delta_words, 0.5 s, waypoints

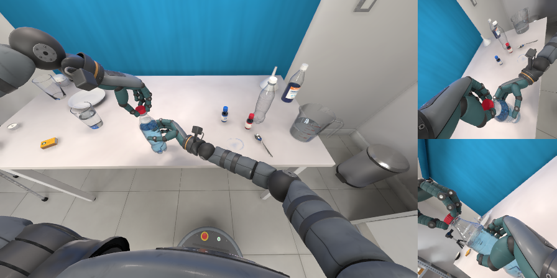R -213 403 340, -99 0 -13, -13 -2 99, 48, tips 16 16 124, 21 79 125, 4 79 125, -12 78 121, -27 76 109. L -213 295 339, 0 100 0, -66 0 -75, 21, tips 17 -29 124, 21 -63 125, 4 -67 126, -12 -59 122, -28 -61 110. Camera 530, 0 80 60, 100 0 0

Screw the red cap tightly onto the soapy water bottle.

R down 2 tipaway 0 close 14t497526494i500486498m500492498r500496500l500500500 L left 1 tipaway 1 cw 36 close 15t499469487i499518493m501513495r500500500l500499500
